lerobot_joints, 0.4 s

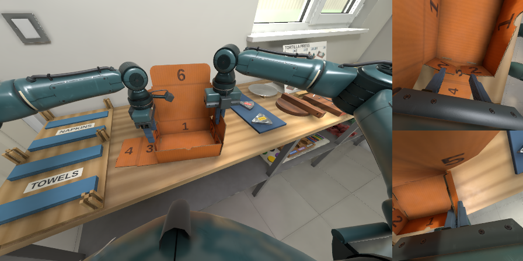R joints 99 33 -90 91 97 -95 57, 487 -135 116, 1 -1 -100, 3 -100 1, 2. L joints 97 32 -94 94 97 -89 -27, 479 115 83, 0 -2 -100, -100 -1 0, 57. Torso joints 302. Base. Camera 108 -9 417, 74 -8 -67, -11 -99 0
{"right_j1.pos": 98.6, "right_j2.pos": 32.6, "right_j3.pos": -90.3, "right_j4.pos": 91.3, "right_j5.pos": 97.1, "right_j6.pos": -94.6, "right_j7.pos": 57.1, "right_grip.pos": 2, "left_j1.pos": 97.1, "left_j2.pos": 31.6, "left_j3.pos": -93.9, "left_j4.pos": 93.8, "left_j5.pos": 96.5, "left_j6.pos": -88.6, "left_j7.pos": -27.4, "left_grip.pos": 52, "t1.pos": 302.0, "forward.pos": 0.0, "left.pos": 0.0, "turn_left.pos": 0.0}

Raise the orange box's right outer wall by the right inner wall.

{"right_j1.pos": 98.3, "right_j2.pos": 37.4, "right_j3.pos": -87.0, "right_j4.pos": 90.9, "right_j5.pos": 100.3, "right_j6.pos": -93.8, "right_j7.pos": 51.8, "right_grip.pos": 42, "left_j1.pos": 95.6, "left_j2.pos": 31.1, "left_j3.pos": -94.8, "left_j4.pos": 92.5, "left_j5.pos": 96.0, "left_j6.pos": -87.7, "left_j7.pos": -28.0, "left_grip.pos": 53, "t1.pos": 300.7, "forward.pos": -0.1, "left.pos": 0.0, "turn_left.pos": 0.0}
